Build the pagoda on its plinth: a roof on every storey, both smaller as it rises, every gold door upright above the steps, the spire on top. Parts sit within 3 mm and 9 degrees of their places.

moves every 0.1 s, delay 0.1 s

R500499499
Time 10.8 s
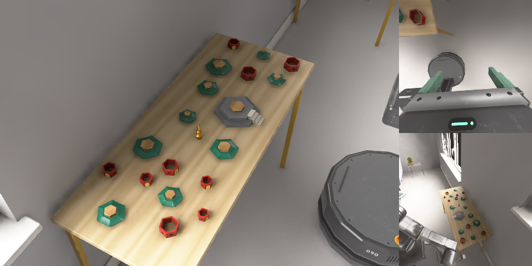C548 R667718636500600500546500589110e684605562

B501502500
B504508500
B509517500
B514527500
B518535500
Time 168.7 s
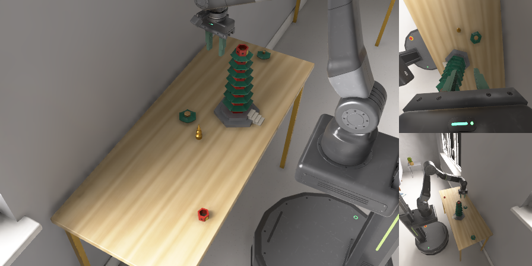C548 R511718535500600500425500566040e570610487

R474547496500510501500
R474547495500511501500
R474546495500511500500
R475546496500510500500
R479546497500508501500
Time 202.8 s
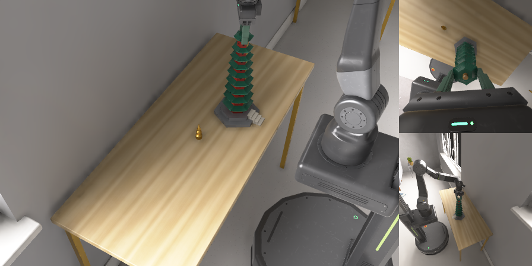C548 R536703539500600500498500600055e593602480

R501505499
hold
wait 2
R501500500500500500515
hold
hold
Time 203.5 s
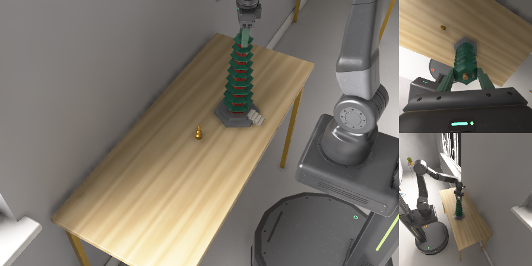C548 R537705539500600500498500600055e593602481

hold
hold
hold
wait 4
R500497499
R499493499
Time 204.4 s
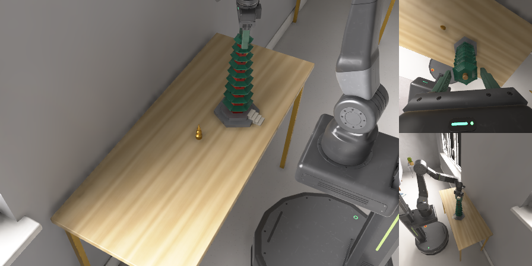C548 R537705539501600500498500600070e593602480

R496489496
R492486492500500500472
R484487484
R475492477
R470503472500499500500
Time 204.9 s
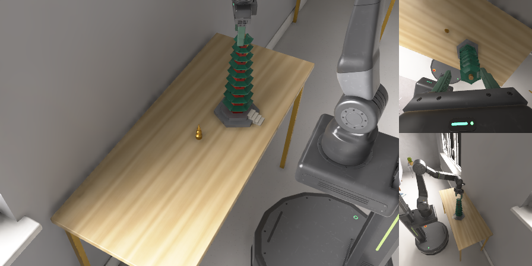C548 R530699533501600500498500600065e593601478

R469515472
R472527475
R476536478
R479541480
R480543481500499501500
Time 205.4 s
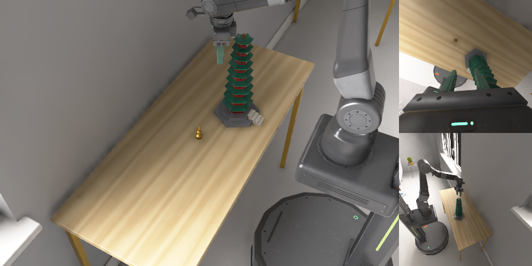C548 R515714520501600500497500600042e580605478

R480544481
R480544481
R481544482
R482544483
R485543486500499501500
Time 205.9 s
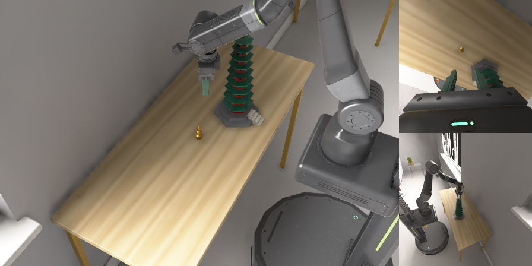C548 R504738510501600500496500600042e561613479

R489543490
R495543494
R499542497
R501536499
R501530500
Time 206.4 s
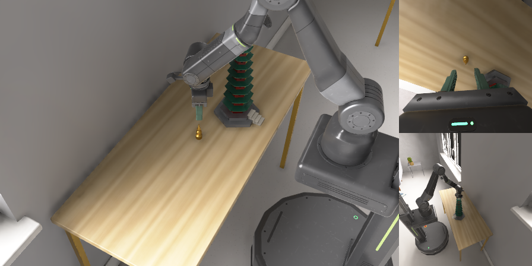C548 R501761507500600500495500600042e545625481

R501520501
R501511501
R501504500
hold
hold
